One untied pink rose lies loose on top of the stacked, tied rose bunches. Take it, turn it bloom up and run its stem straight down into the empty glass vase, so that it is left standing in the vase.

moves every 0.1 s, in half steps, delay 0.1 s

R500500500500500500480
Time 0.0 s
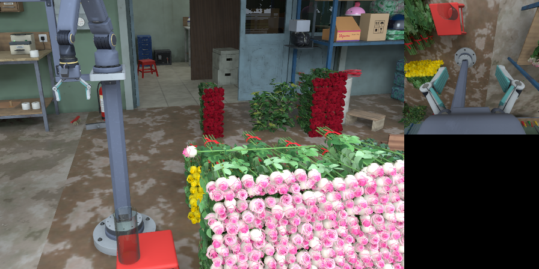C520 R377586583500600500402500481096e384468625

R508500498500498500500
R520500499499494498500
R537498497498488496500
R551498494497482495500
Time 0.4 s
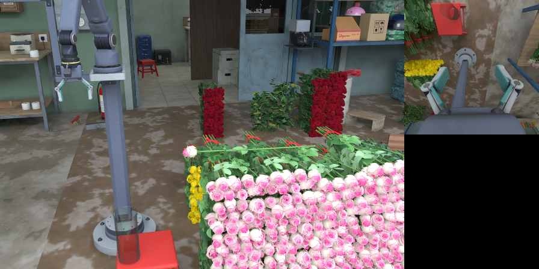C520 R380585582501600499402501478091e385467625

R568498492495478494500
R583500490495474494500
R595502491495470491500
R600504488495470491500
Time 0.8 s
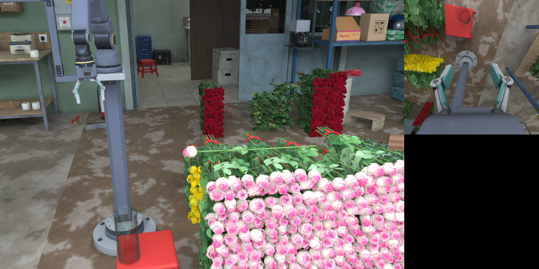C520 R397585580505600497408504460076e388467625

R600504488495470491500
R601506490493468490500
R601508490493468490500
R600510488495470491500
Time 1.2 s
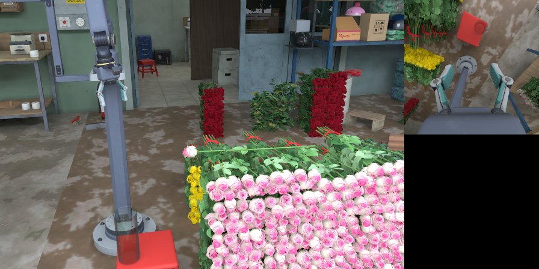C520 R419587578513599494421507439076e394469622

R600512488495470491500
R600514488493468490500
R600516488493468490500
R598518489495470491500
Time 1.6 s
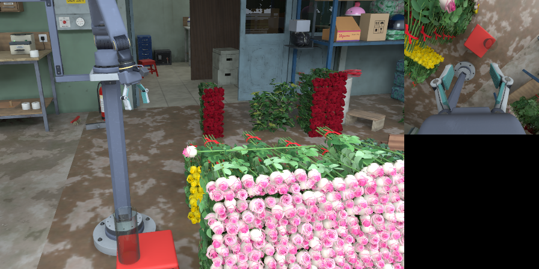C520 R442589575520598494438508422076e401474615

R598520489495470491500
R596524490494468489500
R596526490493466490500
R596528488493468490500
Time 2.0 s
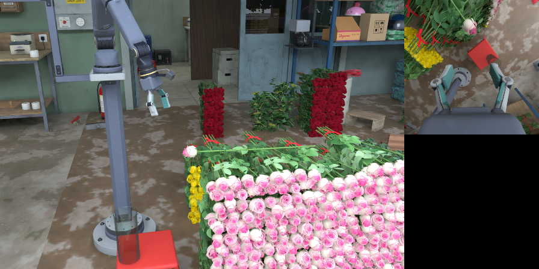C520 R464595573528596497460509409076e409483608

R591530489493468490500
R589532489493466490500
R587534490494466489500
R583536490494468489500
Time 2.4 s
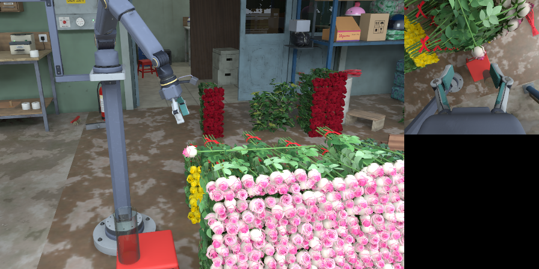C520 R484601571534594500485506401076e418495601

R574538491493470490500
R566540493493470490500
R557536493494474492500
R546532494495480494500
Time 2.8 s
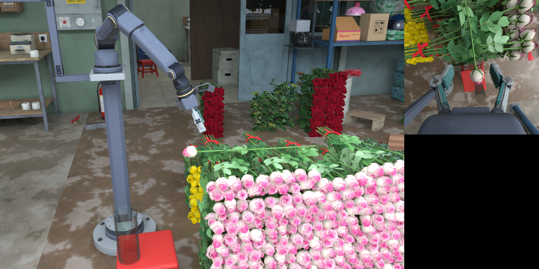C520 R501610569540591505509502400076e425511595

R534526496498488496500
R523520497499496498500
R514512497
hold
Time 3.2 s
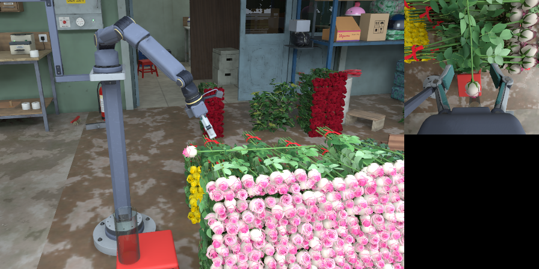C520 R508615569541591507517500401076e430521595

hold
R500502500
R505508502
R511516503
R519528506500498500500
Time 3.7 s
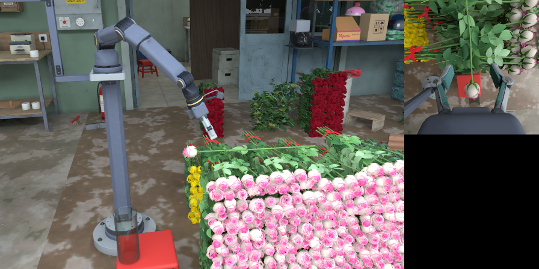C520 R509616569542591507516500401076e431523595

R524536508
R526546507500498500500
R526552507
R524548508499498498500
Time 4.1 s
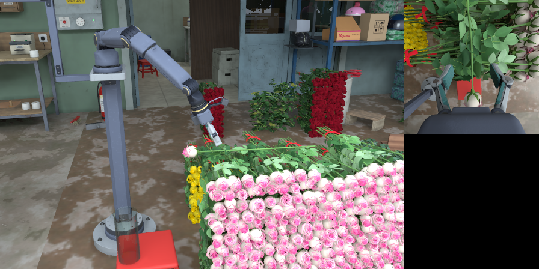C520 R513624570541591508518500402076e436531596

R521540505499498498466
R515528503500500500500
R510520502
R504510500
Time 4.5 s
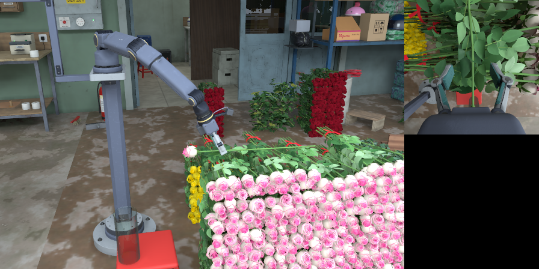C520 R518633571541591508519500402076e440542599

hold
hold
hold
hold
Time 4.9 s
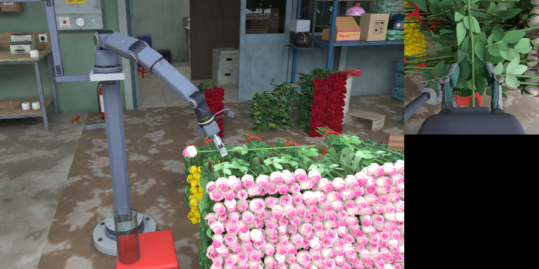C520 R519634571541591508519500402050e441544600

hold
hold
R500500500500500500497
R500500500500500500496
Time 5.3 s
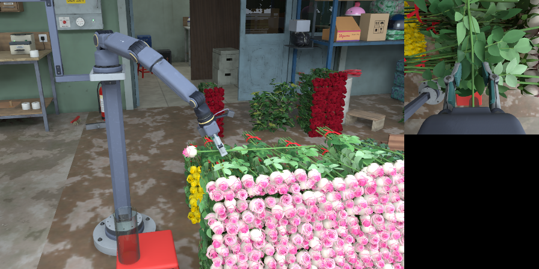C520 R518634571542591508519500402043e441543600

R500500500500500500509
hold
hold
hold
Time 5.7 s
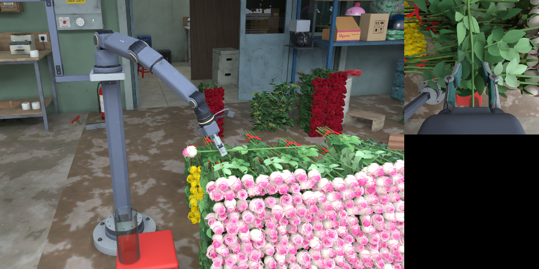C520 R518634571542591508519500402041e441543600

hold
hold
hold
R500488500
R499474498
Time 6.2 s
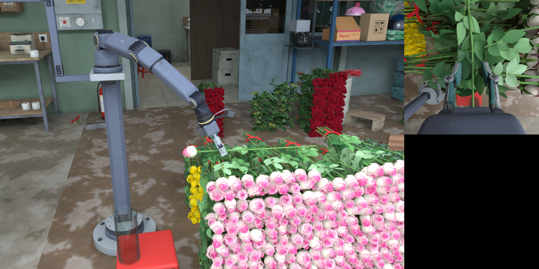C520 R518634571542591508519500402042e441543600

R496460497
R492448497
R486444498
R480448497
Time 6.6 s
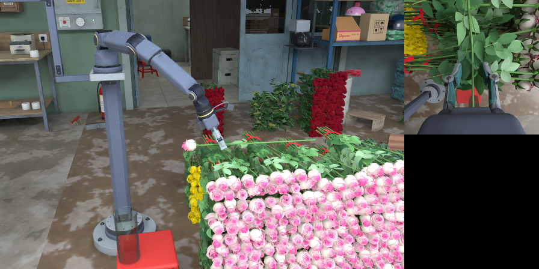C520 R518626571542591508519500402042e439535598

R483462498
R487476498
R493490499
R497496499
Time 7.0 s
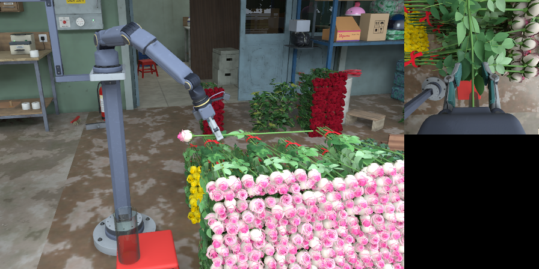C520 R514617570542591508519500402042e435526597

hold
hold
R495488498
R490474498498500501500
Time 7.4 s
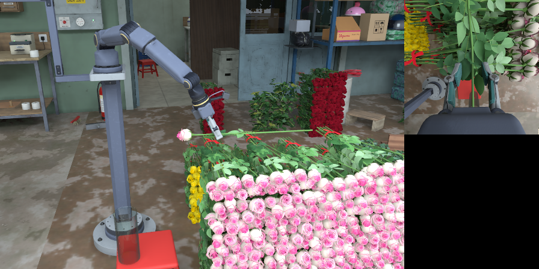C520 R514617570542591508519500402042e434526597

R482460496497500504500
R475448495498498505500
R468430494499498507500
R462418493496498509500
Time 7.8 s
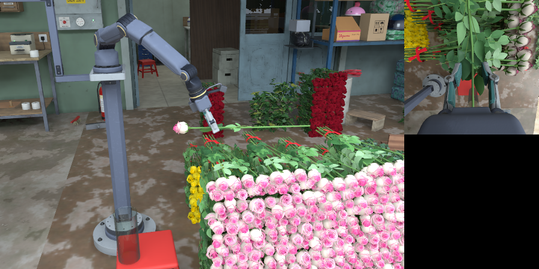C520 R510608570539592507519499402042e431517597

R457414491495496512500
R454412490496496513500
R451412487494496514500
R449412488493494517500
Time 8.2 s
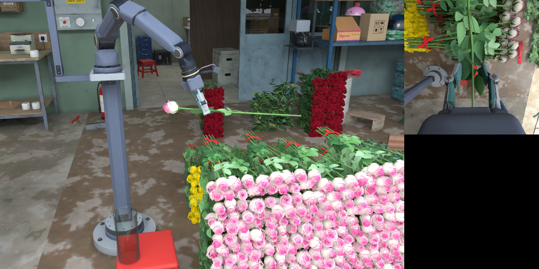C520 R500589568532595504521497402042e426501600

R444414488492494520500
R443416487491494521500
R442416488490492523500
R439416487489492526500
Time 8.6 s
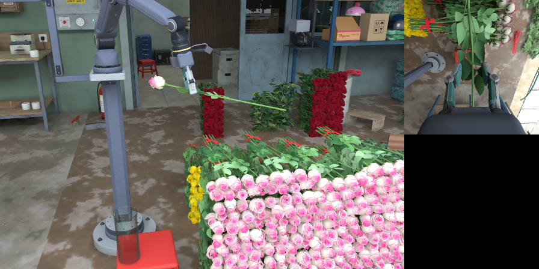C520 R488570565519598499526494404042e421489607

R435420484488492529500
R434424485486490530500
R434430485484490531500
R433436483485490532500
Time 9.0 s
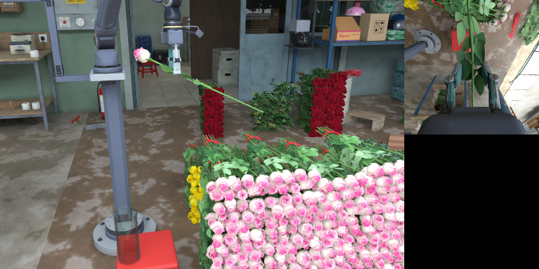C520 R474552562499600490534491406042e418480614

R434444485485490532500
R436454486485492532500
R436462486485492532500
R438470485485490532500
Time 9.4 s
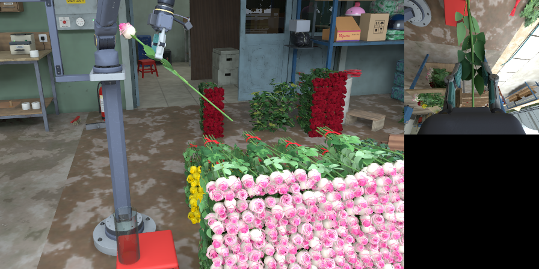C520 R459540559477595478543490410042e417475620

R441480486485490532500
R442490488485490532500
R439502487485492532500
R442514488484492531500
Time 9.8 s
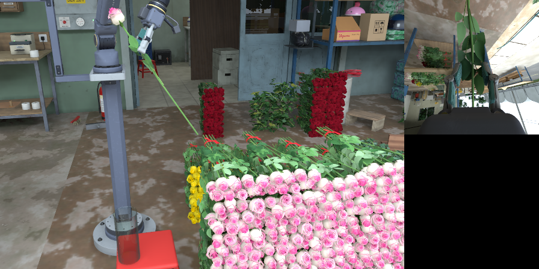C520 R446535556457583466552492415042e416472625

R442530488484490531500
R441546486484490531500
R446566488487492527500
R454584490490494523500
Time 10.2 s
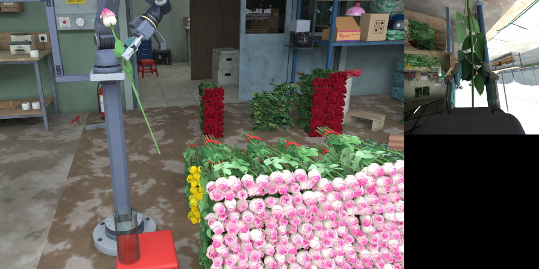C520 R432541553441566453559495420042e417471626

R462592493491494518500
R469594493494496514500e525542458
R475592495496498509500
R482588496498498505500
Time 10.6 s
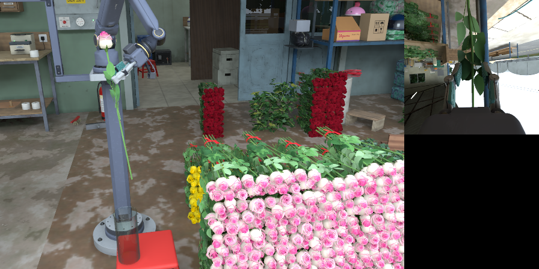C520 R424561551434553446563499422042e422479618

R488576499499498503500
R491562500
R495544498500500500500
R497528499
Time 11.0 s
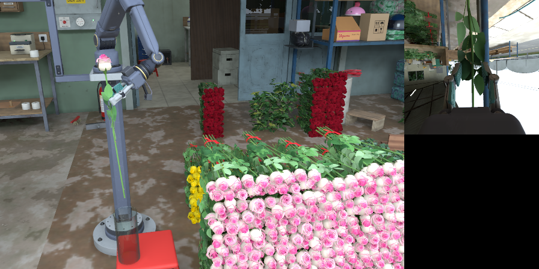C520 R420578551434550445564500423042e427488611

R498514501
R500504500
hold
hold
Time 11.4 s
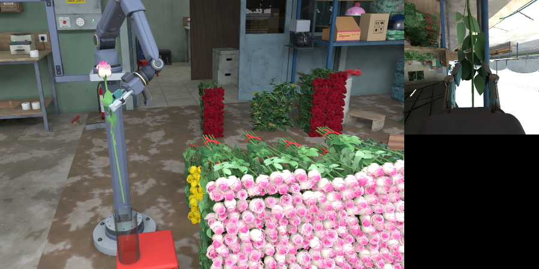C520 R420582550433550445564500423042e429491610

R500510500
R500524500
R500540500
R500554500
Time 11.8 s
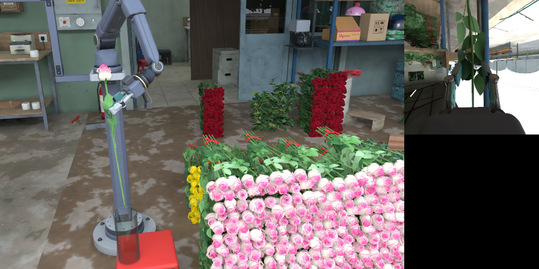C520 R420586550433550445564500423042e429493609

R499570503
R499582503
R501590502
R501594502e517580476
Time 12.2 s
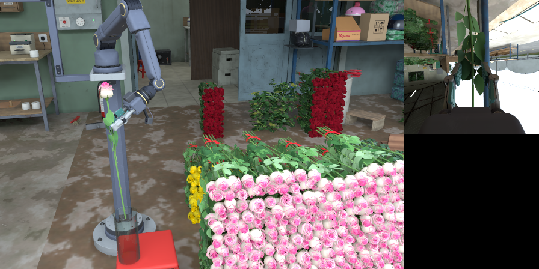C520 R420603551433550445564500423042e434504604

R500594500
R500596500
R500594500
R500590500
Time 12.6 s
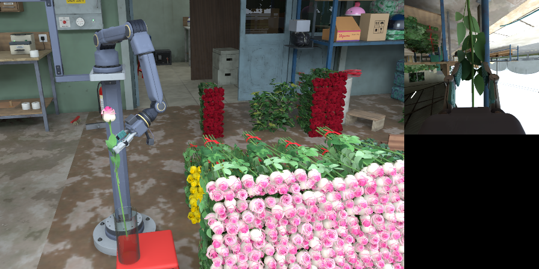C520 R420624551433550445564500423042e438523600

R501580502
R501568502
R500554500
R500542500
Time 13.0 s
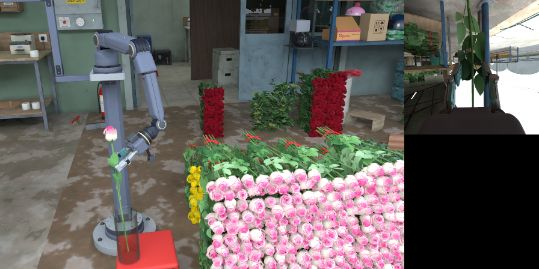C520 R420641551433550445564500423042e440540599

R500532500
R500524500
hold
hold
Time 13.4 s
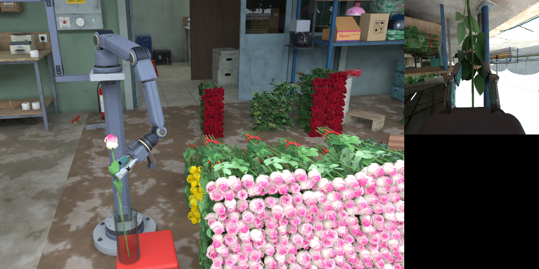C520 R420648551433550445564500423042e440548600

R500500500
hold
R500500500500500500511
hold
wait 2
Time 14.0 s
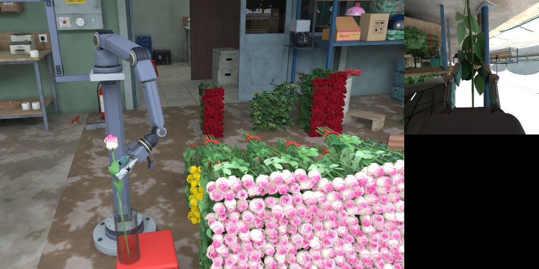C520 R420648551434550445564500423042e440548600

hold
hold
R503500501500500500532
R508494507
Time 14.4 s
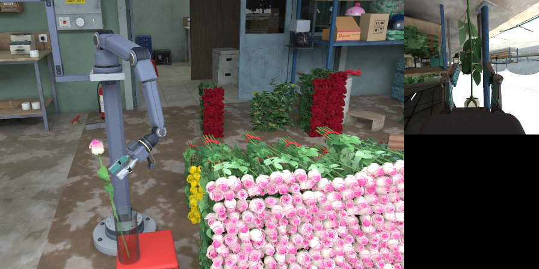C520 R420647551434550445564500423053e440548600

R516488514e503488501
R527480522
R536472531
R544466538
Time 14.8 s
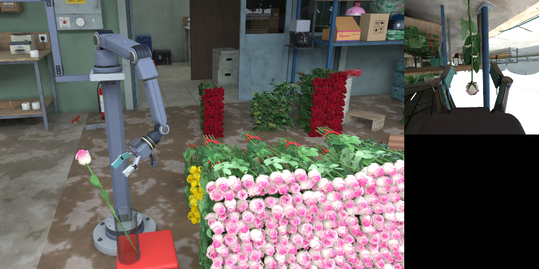C520 R423645554434550445564500423080e441546601

R551462541
R547466539
R537472532
R527480522
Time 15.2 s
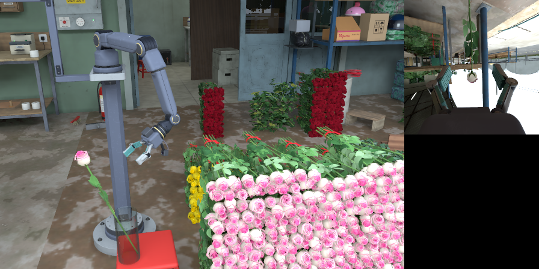C520 R434637562434550445564500423085e447539605

R517486516
R509494509
hold
hold
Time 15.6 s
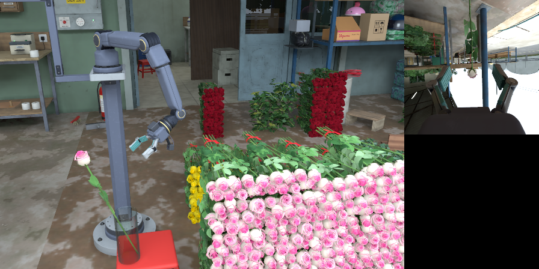C520 R438634566434550445564500423085e449536607

hold
hold
hold
hold
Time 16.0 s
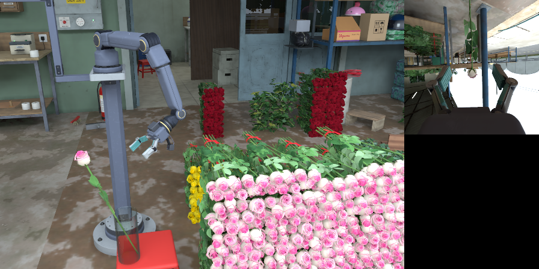C520 R438634566434550445564500423085e449536607

hold
hold
hold
hold
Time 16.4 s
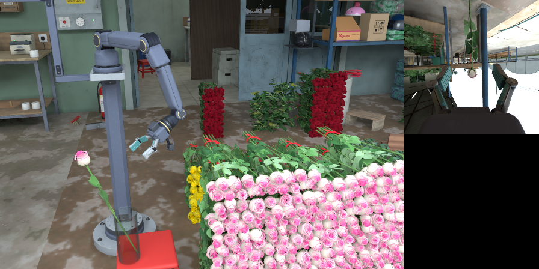C520 R438634566434550445564500423085e449536607

done
